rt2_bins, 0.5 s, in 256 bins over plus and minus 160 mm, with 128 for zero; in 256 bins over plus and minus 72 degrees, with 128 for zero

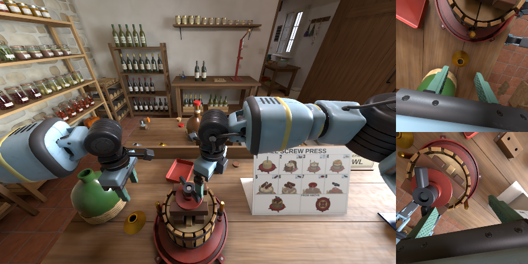R 439 -38 259, 2 0 -100, 82 -57 2, 106. L 420 221 241, 0 1 -100, -100 0 0, 55. Base. Camera 168 -1 636, 83 0 -56, 0 -100 0

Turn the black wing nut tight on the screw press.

0 142 184 127 129 129 139 9 128 128 128 128 128 128 129 128 128 128
